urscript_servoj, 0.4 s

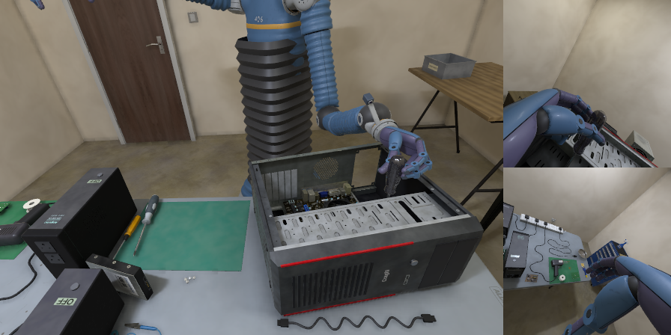R joints 106 19 -83 74 -109 84 -125, 871 11 627, 0 0 -100, 100 0 0, 116, tips 15 -27 139, 23 111 142, 6 111 142, -11 112 137. L joints 4 14 53 104 4 -34 80, 522 901 239, 94 26 -23, 24 -97 -10, 28, tips 16 -22 145, 24 -66 142, 7 -65 141, -9 -36 58. Torso joints 469. Camera 1056 1096 598, -50 -67 -55, -76 64 -9
servoj([1.8493, 0.3258, -1.4567, 1.2991, -1.9038, 1.4719, -2.1730]) # right
rq_move(0) # right
set_thumb([0.015, -0.027, 0.139]) # right
set_index([0.023, 0.111, 0.142]) # right
set_middle([0.006, 0.111, 0.142]) # right
set_ring([-0.011, 0.112, 0.137]) # right
servoj([0.0647, 0.2512, 0.9188, 1.8190, 0.0666, -0.6004, 1.3921]) # left
rq_move(193) # left
set_thumb([0.016, -0.022, 0.145]) # left
set_index([0.024, -0.066, 0.142]) # left
set_middle([0.007, -0.065, 0.141]) # left
set_ring([-0.009, -0.036, 0.058]) # left
set_torso([0.469])

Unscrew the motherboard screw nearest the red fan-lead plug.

servoj([1.8514, 0.3233, -1.4569, 1.3000, -1.9044, 1.4745, -2.1698]) # right
servoj([0.3478, 0.0384, 0.9869, 1.8063, -0.7419, -0.6186, 1.7459]) # left
rq_move(225) # left
set_thumb([0.013, -0.042, 0.144]) # left
set_index([0.022, -0.052, 0.137]) # left
set_middle([0.006, -0.053, 0.136]) # left
